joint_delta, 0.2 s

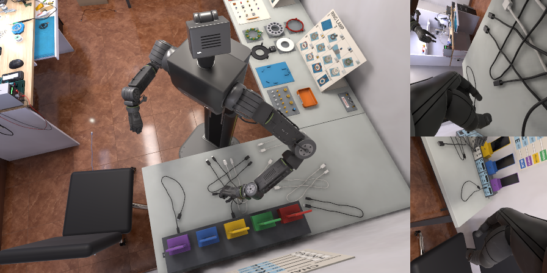R joints -32 31 13 138 49 -64 -60, 337 -253 968, 39 -18 -90, 43 90 0, 15, tips 13 20 104, 13 59 105, 5 36 62, -9 33 55, -18 33 50. L joints -28 60 -9 102 109 -33 -133, 350 324 858, 60 -2 -80, 8 100 3, 16, tips 13 -19 104, 13 -59 106, 5 -37 62, -8 -34 55, -18 -32 50. Torso joints 858. Base. Camera 532 347 2103, -30 -23 -93, -58 82 -1

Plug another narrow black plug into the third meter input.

R500500500500500500500501t500500500i500500500m500500500r500500500l500500500 L597487451452501333392501t500500500i500501500m500500500r500500500l500500500 B500500500
